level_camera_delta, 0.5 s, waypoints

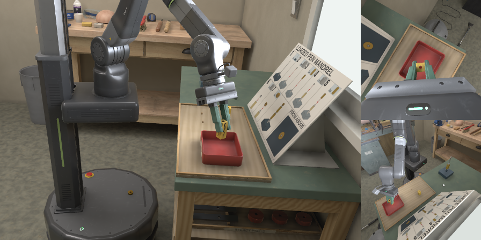R 146 412 805, 26 89 -38, -83 0 -56, 19. Camera 1346, 3 44 90, 100 -6 0

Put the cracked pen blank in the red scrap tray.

R500529501500500500481
